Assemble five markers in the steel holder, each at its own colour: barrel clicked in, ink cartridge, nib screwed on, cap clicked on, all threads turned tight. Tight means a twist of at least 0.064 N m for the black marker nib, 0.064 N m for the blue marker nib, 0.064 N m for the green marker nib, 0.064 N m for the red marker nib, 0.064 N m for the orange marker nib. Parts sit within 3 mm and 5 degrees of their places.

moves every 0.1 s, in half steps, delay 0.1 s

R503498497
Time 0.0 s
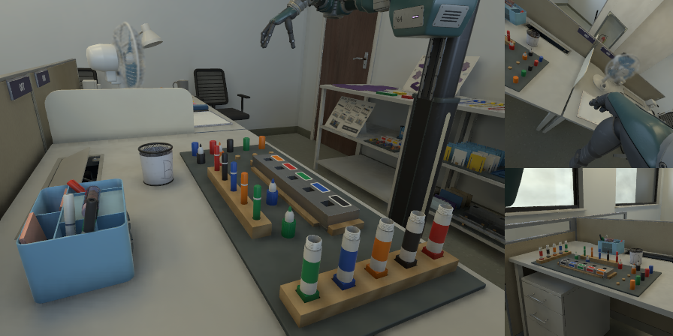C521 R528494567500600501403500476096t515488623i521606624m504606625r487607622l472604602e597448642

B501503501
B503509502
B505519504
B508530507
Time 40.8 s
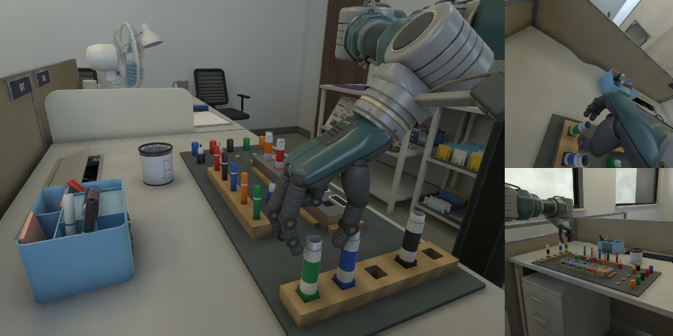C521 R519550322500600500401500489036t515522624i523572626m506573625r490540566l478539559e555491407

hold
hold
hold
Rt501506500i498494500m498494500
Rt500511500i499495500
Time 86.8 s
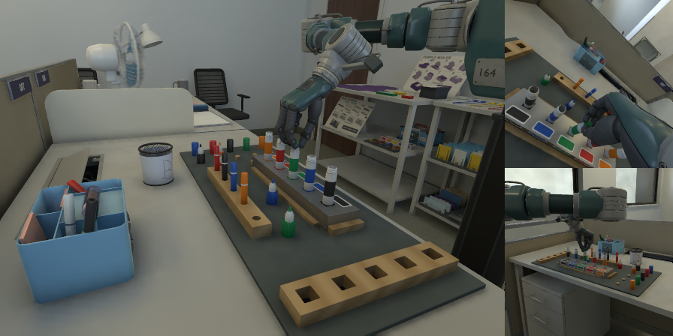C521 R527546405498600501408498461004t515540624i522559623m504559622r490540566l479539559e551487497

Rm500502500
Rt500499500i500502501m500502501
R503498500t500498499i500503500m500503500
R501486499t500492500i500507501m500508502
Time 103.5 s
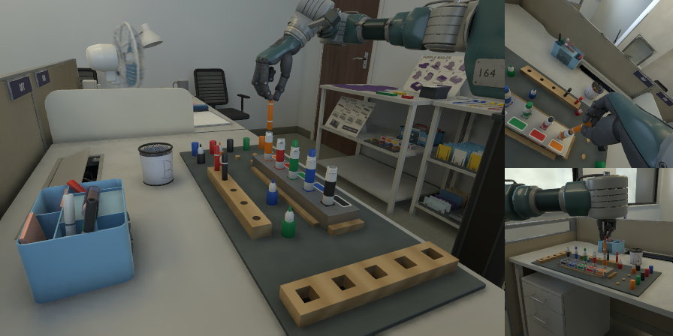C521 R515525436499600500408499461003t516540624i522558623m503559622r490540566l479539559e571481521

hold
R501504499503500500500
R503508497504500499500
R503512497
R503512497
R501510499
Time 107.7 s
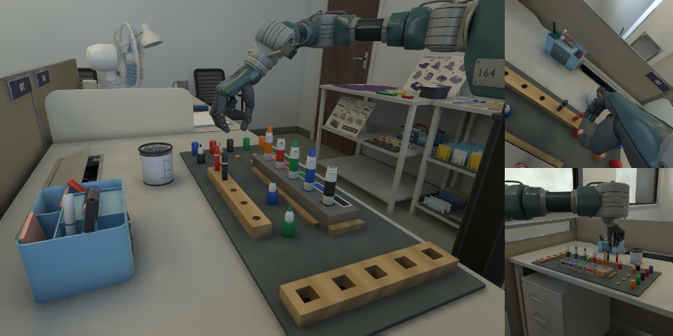C521 R490543423501600500408501461029t515525624i523569625m506569625r490540566l479539559e556483505

R459518479
R479516487
R492514494
R500508497
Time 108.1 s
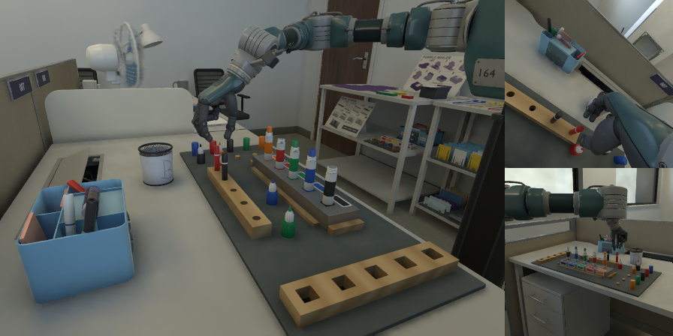C521 R482547420500600500408500460029t515525624i523569625m506569625r490540566l479539559e551485497

R501504499
hold
hold
hold
R504504501
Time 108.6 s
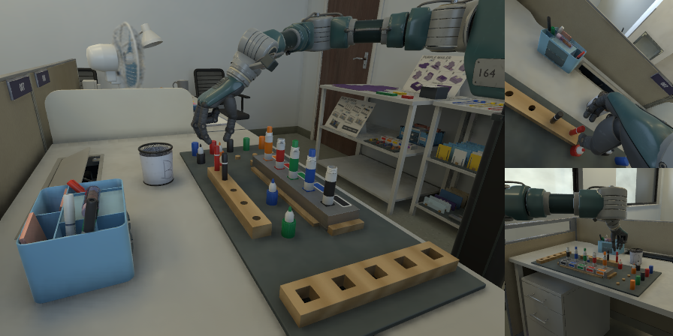C521 R482548419500600500408500461029t515525624i523569625m506569625r490540566l479539559e550486496

R504512501
R504520501
R503522500
R504520499
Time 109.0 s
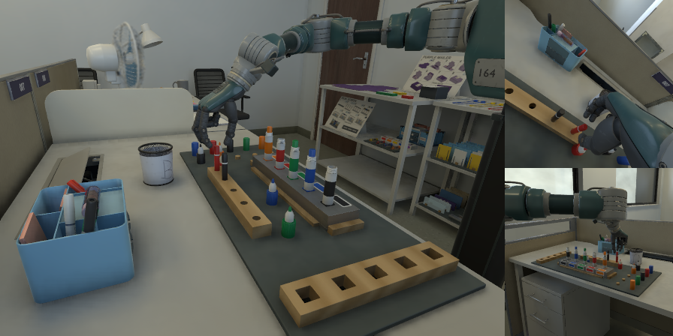C521 R482551420500600500408500461029t515525624i523569625m506569625r490540566l479539559e551487497

R504516499
hold
hold
hold
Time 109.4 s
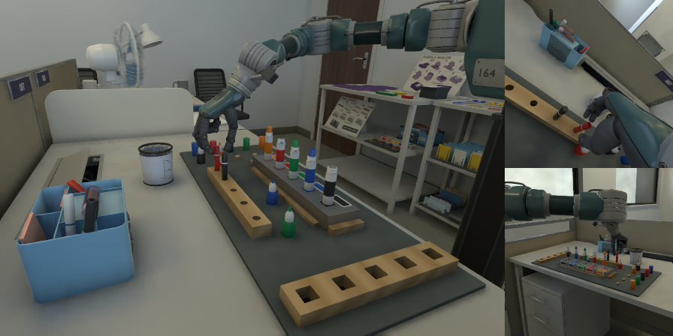C521 R482554420500600500408500461029t515525624i523569625m506569625r490540566l479539559e550488496

hold
Rt501507500i498497500m498497501
Rt500507500i499494499m498494498
Rt500507500m499494498
Rt500508499i500494498m499494497
Rt501508499i499495499m500494498
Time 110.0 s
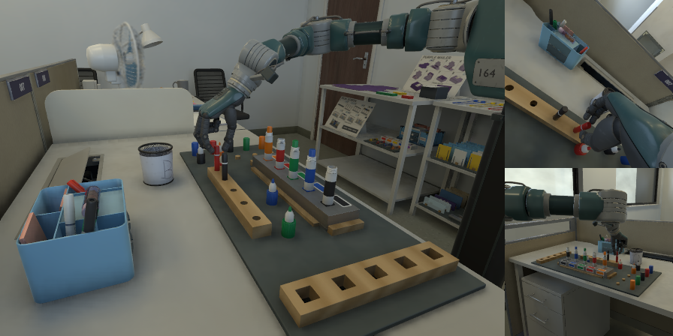C521 R482554420500600500408500461017t515531625i522564624m504564624r490540566l479539559e550488496

Rt501508499i499495499m500494498
Rt501508499i499496499m500495498
Rt501509498i500495498m500495497
Rt501511497m500495497
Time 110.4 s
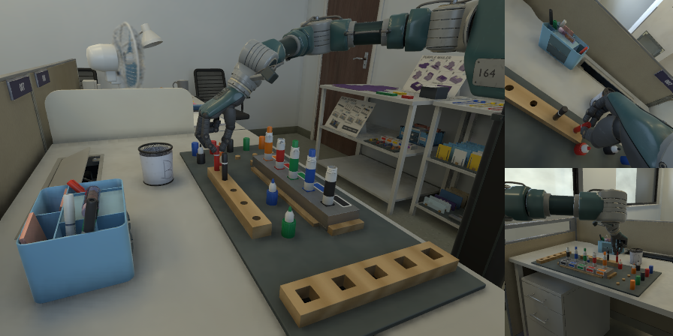C521 R482554420500600500408500461006t516538624i522559623m504559622r490540566l479539559e550488496

Rt500512496i500495499
Rt499512496
Ri499496499m501496498
R501496499
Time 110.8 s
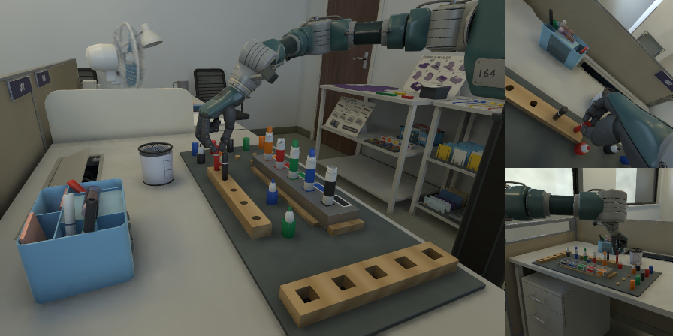C521 R482554420500600500408500461003t517540624i522559623m503558621r490540566l479539559e550488496

R501480499
R504456499
R514430500
R528418500
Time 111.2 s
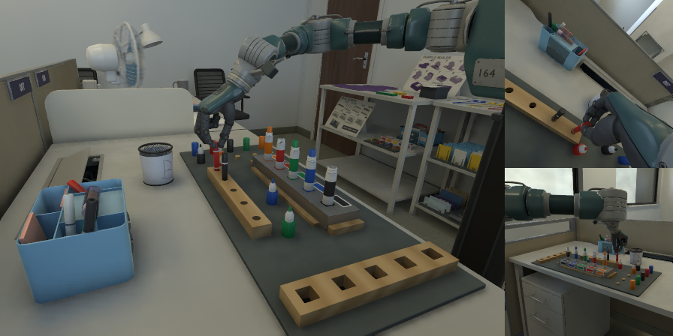C521 R482550420500600500408500461003t517540624i522559623m504559621r490540566l479539559e551487497

R551424500
R575442502
R588454503
R592458502
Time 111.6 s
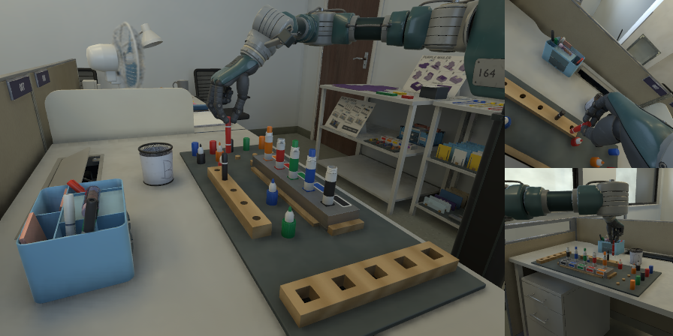C521 R492535420500600500408500461003t517540624i522559623m504559621r490540566l479539559e554482502

R593460501
R593464501e524484530
R582468500
R568476500
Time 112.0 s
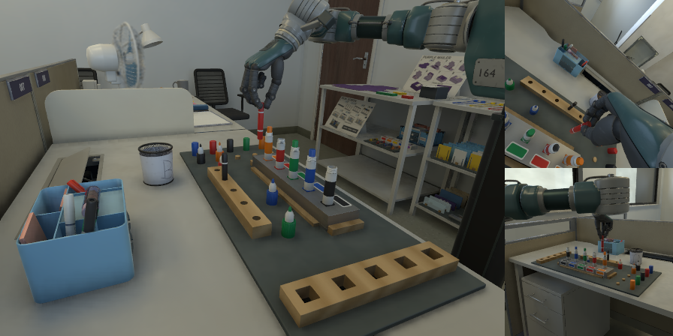C521 R511527421499600500408499461003t517540624i522559623m504559621r490540566l479539559e559479509

R545492500
R525502500
R511508497
R506506497
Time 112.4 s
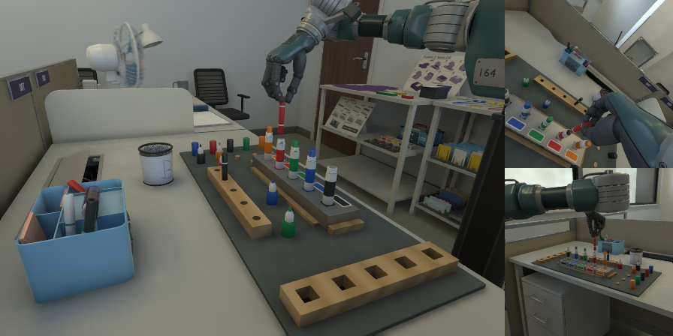C521 R521524421500600500408500461003t517540624i522559623m504559621r490540566l479539559e561478511

hold
hold
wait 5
R501504499
R501510499
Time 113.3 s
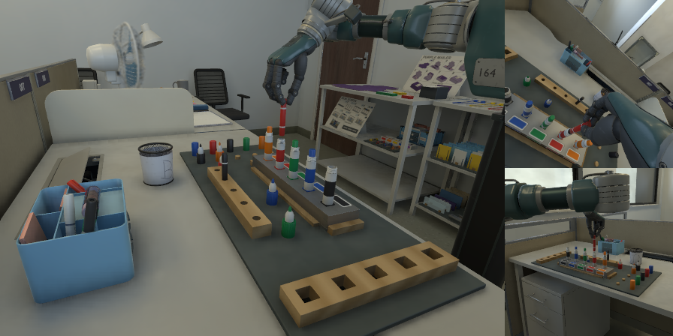C521 R521525421500600500408500461003t517540624i522559623m504559621r490540566l479539559e561479511

R501512499
R501512499
R503512500
R503510500
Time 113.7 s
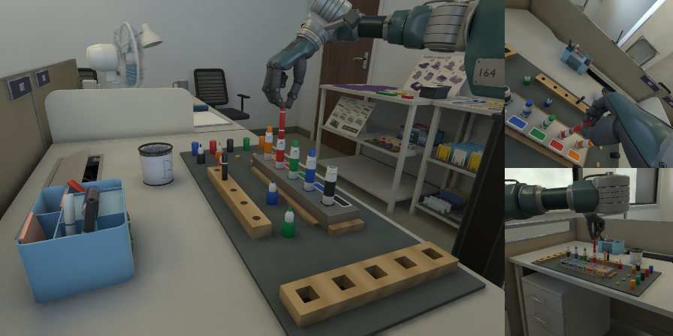C521 R521528421500600500408500461003t517540624i522559623m504559621r490540566l479539559e561479511

hold
hold
R503500497
hold
hold
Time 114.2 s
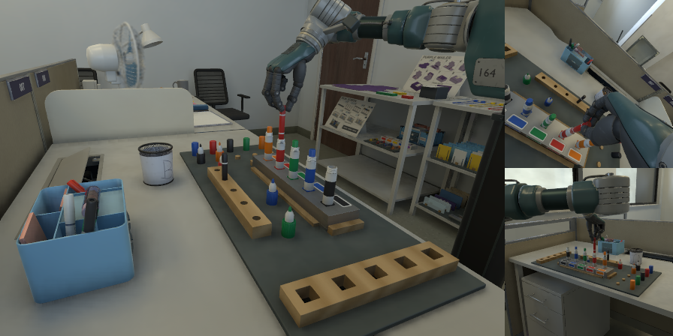C521 R521529421500600500408500461003t517540624i522559623m504559621r490540566l479539559e561480511

R503506500
R503514500
R503526500
R503532497
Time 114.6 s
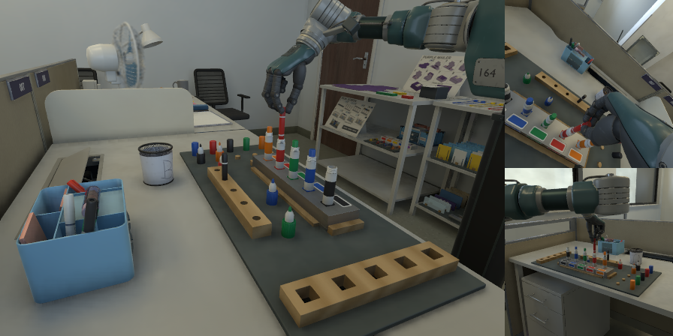C521 R521531421500600500408500461003t517540624i522559623m504559621r490540566l479539559e561480511

R501538499
R503542500
R503542500
R504538499
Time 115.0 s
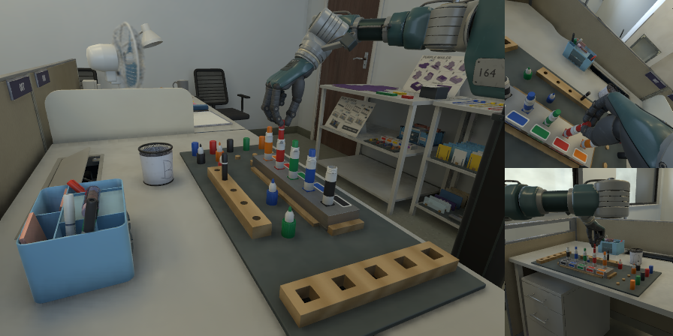C521 R521539421500600500408500460003t517540624i522559623m504559621r490540566l479539559e561483511

R503528497
R501520499
hold
hold
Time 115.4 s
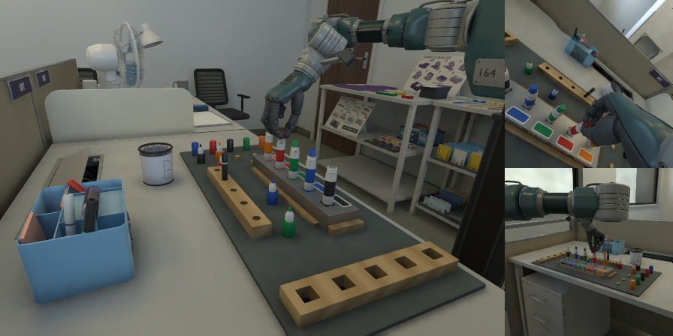C521 R521545421500600500408500461003t517540624i522559623m504559621r490540566l479539559e560485511

hold
Rt499505498i500498499m500497499
Rt501500500i500499500m500499500
Rt500499500i500501500m500501500
Rt500499500i500502500m500502500
Rt500498500i500503500m500503500
R503498500t500497500i500503500m500503500
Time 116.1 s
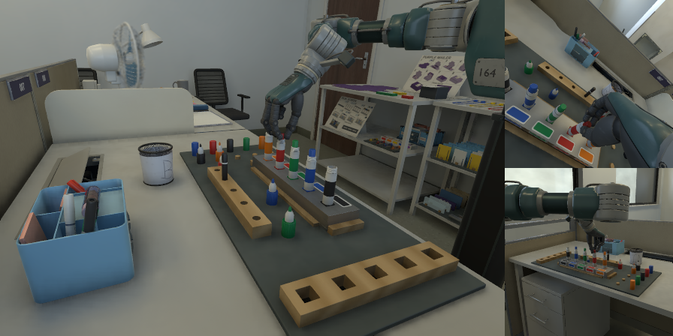C521 R521545421500600500408500461006t517539624i522560623m504560622r490540566l479539559e560485511

R504486499t499488500i500509501m501510502
R500472497t499488500i501509502m501510503
R484458490t499490500i501506502m502507503
R465454481i501501501m502501502
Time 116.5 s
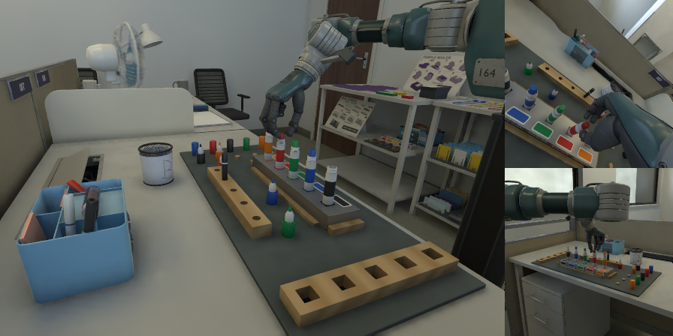C521 R521543421500600500408500461024t516529624i522569624m504569623r490540566l479539559e561485511

R446476471t499498500i501498500m501498501
R432504466
R427522463e464498452
R427524463e465500450
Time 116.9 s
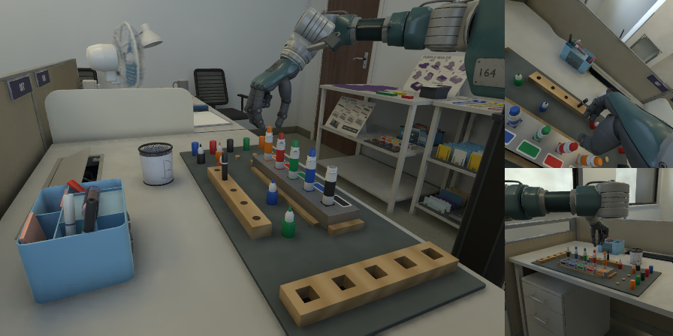C521 R510538416500600500408500461029t515525624i524569625m506569625r490540566l479539559e556483505

R427524463e469504449
R431524467
R445520473
R461518480
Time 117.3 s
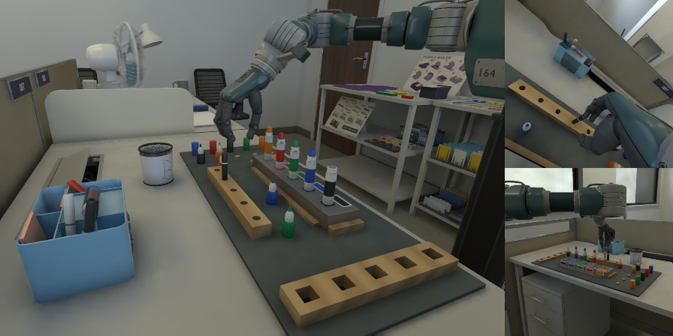C521 R494544409501600500408501460029t515525624i524569625m506569625r490540566l479539559e549484493

R477514489
R492514494
R500510497
hold
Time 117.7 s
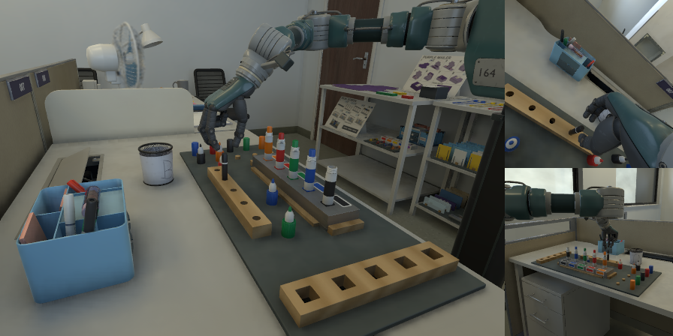C521 R488548406500600500408500461029t515525624i524569625m506569625r490540566l479539559e547486489

R503500500
hold
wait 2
R503504500
R503510500
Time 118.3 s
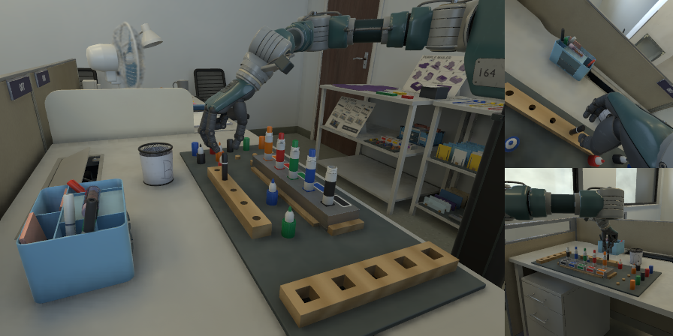C521 R488548406500600500408500461029t515525624i524569625m506569625r490540566l479539559e547486489

R503518500
R503522500
R503520500
R503514500
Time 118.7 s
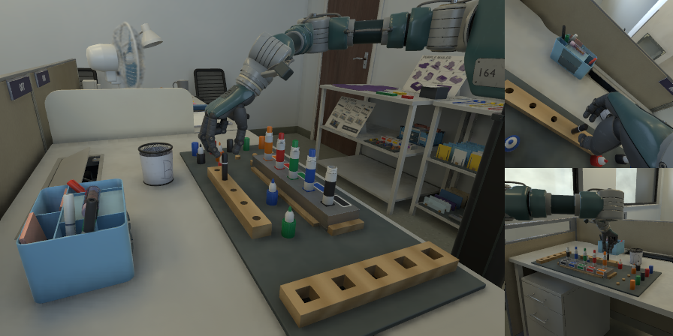C521 R488552406500600500408500461029t515525624i524569625m506569625r490540566l479539559e547487488

hold
R503502500
hold
hold
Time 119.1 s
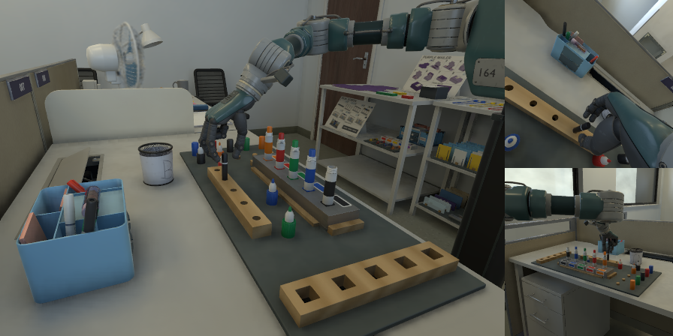C521 R488554406500600500408500461029t515525624i524569625m506569625r490540566l479539559e547488488

Rt501507500i498497500m498497500
Rt500507500i498494498m498494498
Rt500507500i499494499m499494498
Rt500508499i499494498m500494497
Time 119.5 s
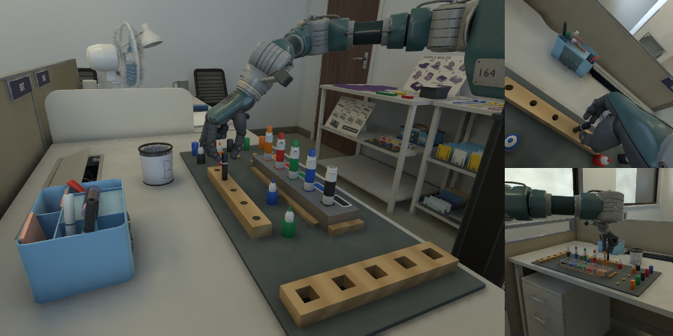C521 R488554406500600500408500461019t515530624i522565624m504565624r490540566l479539559e547488488

Rt501508499i500495499m500494497
Rt501508499i499495498m500494497
R503498497t501507499i500495499m500495498
Rt501508499m500495499
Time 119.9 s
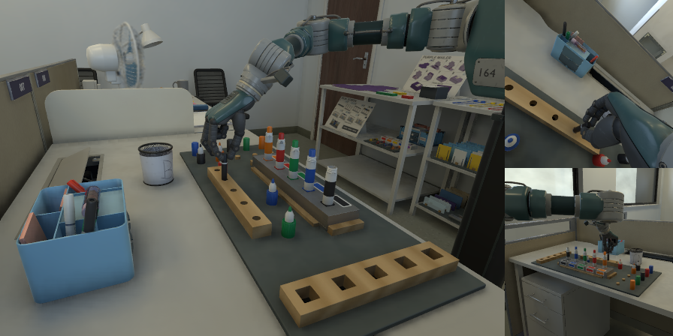C521 R488554406500600500408500461006t516538624i522559623m504559621r490540566l479539559e547488488

Rt500509498i500496499m500495498
Rt500511497
Rt500513496m500496498
hold
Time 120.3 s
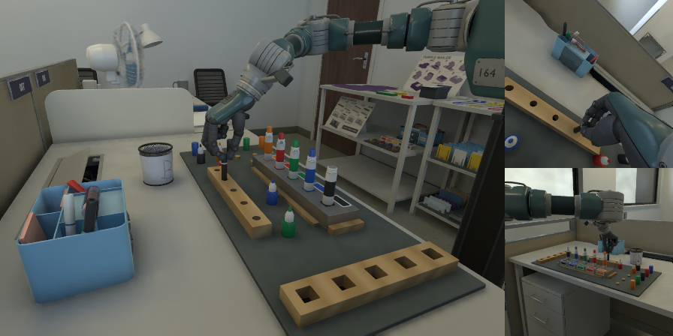C521 R488554406500600500408500461004t516539624i522559623m504558622r490540566l479539559e547488488

R503496500t499511496
R503480500
R504460499
R520444489
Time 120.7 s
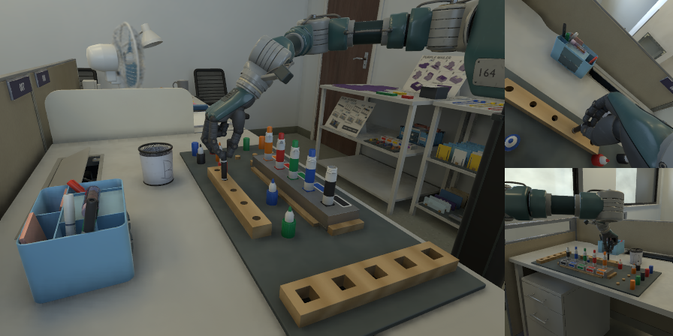C521 R488551406500600500408500461003t516540624i522559623m503558622r490540566l479539559e547488489

R540440478
R560446464
R572458457
R579468455
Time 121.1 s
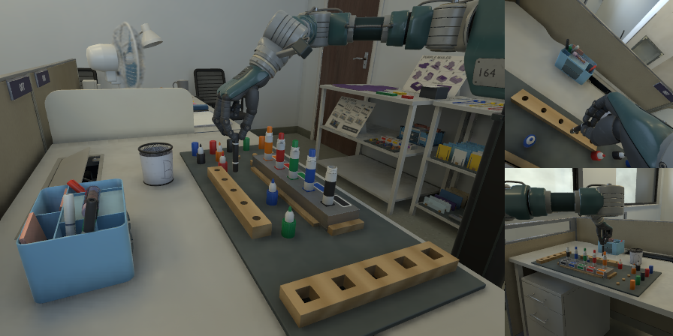C521 R497540401500600500408500461003t516540624i522559623m503558622r490540566l479539559e547484489

R581468454e492478477
R581466454
R579466452
R579468452
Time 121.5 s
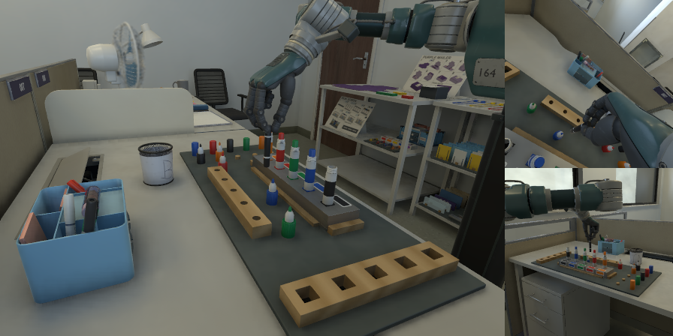C521 R513534391500600500408499461003t516540624i522559623m503558622r490540566l479539559e545479484

R579468452
R581466454
R578468457
R567472462
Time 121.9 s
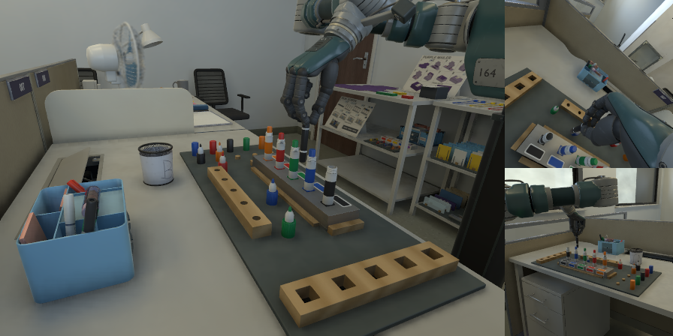C521 R529527382500600500408499461003t516540624i522559623m503558622r490540566l479539559e542476475

R554480469
R535494479
R520506489
R509510494
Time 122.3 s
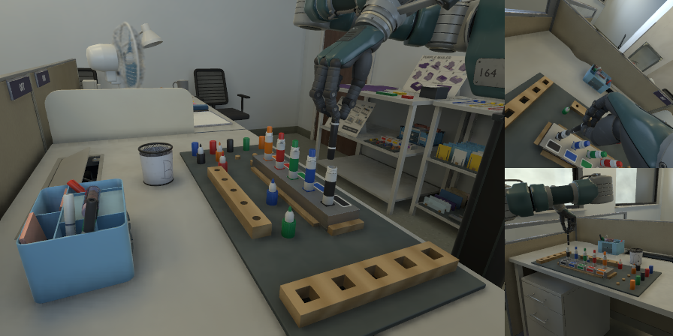C521 R538524376500600500408500461003t516540624i522559623m503558622r490540566l479539559e541473467

R504506499
hold
hold
hold
hold
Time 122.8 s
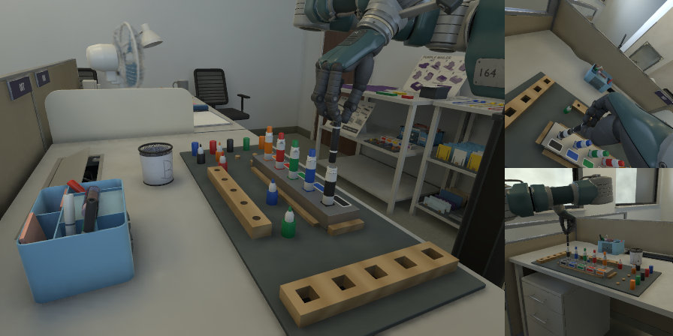C521 R539525376500600500408500461003t516540624i522559623m503558622r490540566l479539559e541474466

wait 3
R504504499
R506506497
R506508497
R504508496
R503510497
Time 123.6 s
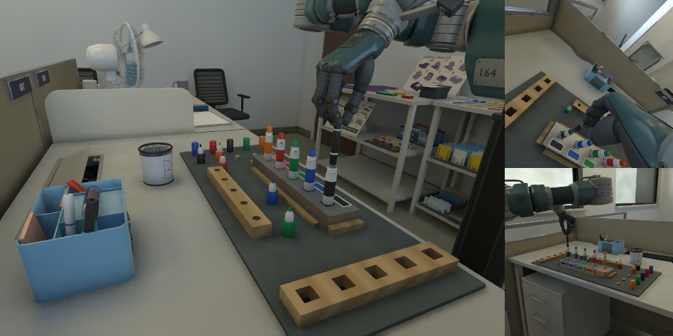C521 R539526376500600500408500461003t516540624i522559623m503558622r490540566l479539559e541474465

R501510499
R503508500
R503506500
R504504499
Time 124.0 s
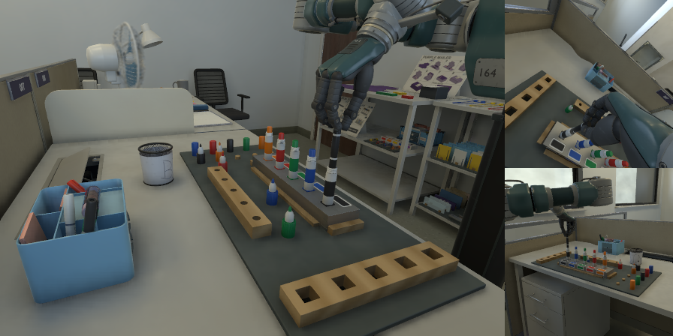C521 R539528376500600500408500461003t516540624i522559623m503558622r490540566l479539559e541475465

hold
hold
hold
R501506499
R501516499
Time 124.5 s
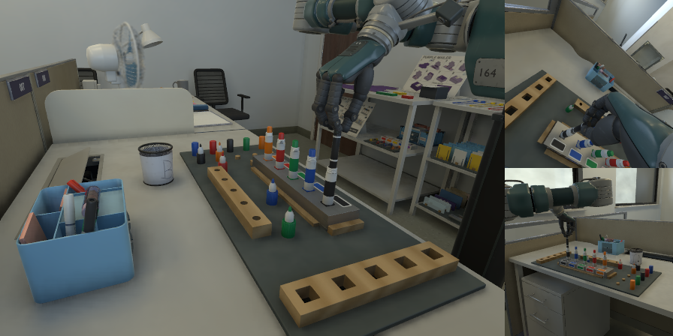C521 R539529376500600500408500461003t516540624i522559623m503558622r490540566l479539559e541476465

R501526499
R503532500
R503538500
R503544500
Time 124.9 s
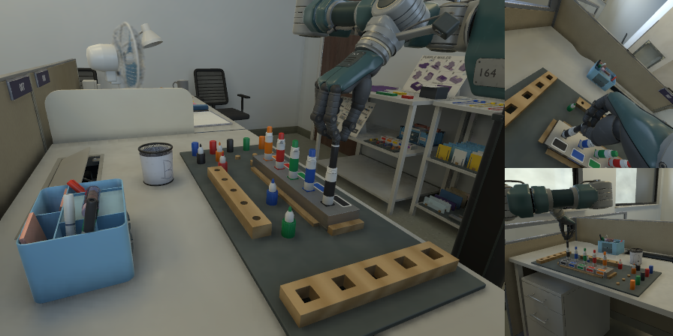C521 R539534376500600500408500461003t516540624i522559623m503558622r490540566l479539559e540478465

R501542499
R503536497
R504528499
R503520500
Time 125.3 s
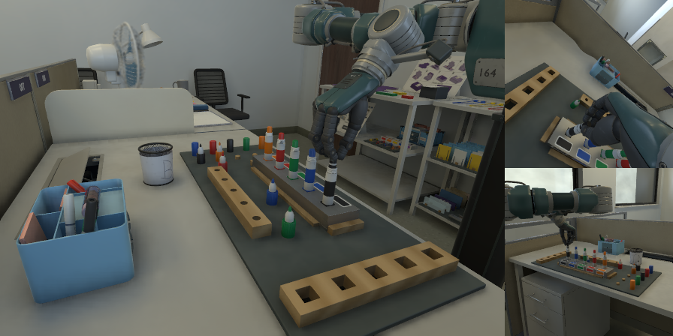C521 R539542376500600500408500461003t516540624i522559623m503558622r490540566l479539559e540483464

R503510500
R501504499
hold
hold
Rt499508497i500497499m500496498
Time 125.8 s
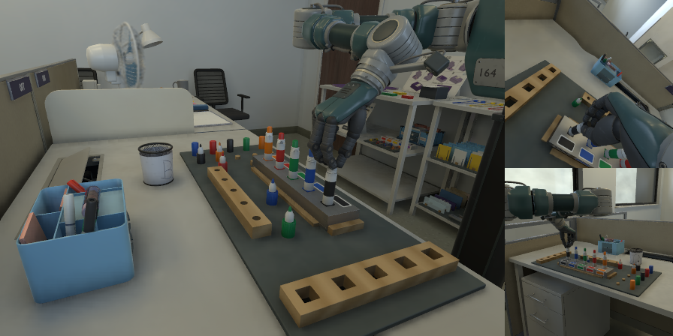C521 R539545376500600500408500461003t516540624i522559623m503558622r490540566l479539559e540485464

Rt500503499i500499499m500499499
Rt500499500i500501500m500501500
Rt500499500i500502500
Rt500498500i500502500m500502500
